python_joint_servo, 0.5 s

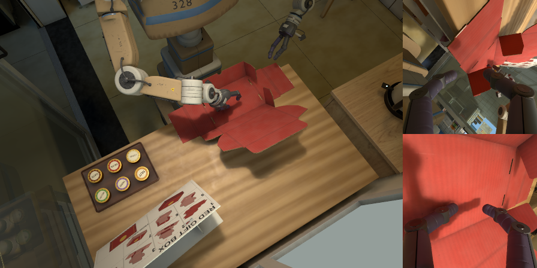R joints 65 18 -68 79 -68 -7 50, 421 -15 831, 2 58 -82, 1 82 58, 37, tips 0 -26 145, 0 27 147. L joints 36 84 -78 122 -8 11 -100, 322 253 852, 39 -74 -54, 66 -18 73, 40, tips 0 29 147, 0 -28 147. Torso joints 474. Base. Camera 801 -361 1808, -31 16 -94, 48 88 -1
right.servo_j([1.130, 0.313, -1.188, 1.383, -1.178, -0.120, 0.869])
right.gripper.move(0.037)
right.move_thumb(0.000, -0.026, 0.145)
right.move_index(0.000, 0.027, 0.147)
left.servo_j([0.635, 1.467, -1.358, 2.123, -0.144, 0.188, -1.740])
left.gripper.move(0.040)
left.move_thumb(0.000, 0.029, 0.147)
left.move_index(0.000, -0.028, 0.147)
torso.move(0.474)
base.move(0.000, 0.000, 0.000)

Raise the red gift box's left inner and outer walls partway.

right.servo_j([1.119, 0.316, -1.192, 1.379, -1.176, -0.118, 0.863])
right.gripper.move(0.059)
right.move_thumb(0.000, -0.049, 0.148)
left.servo_j([0.674, 1.340, -1.467, 1.938, -0.067, 0.231, -1.860])
torso.move(0.472)
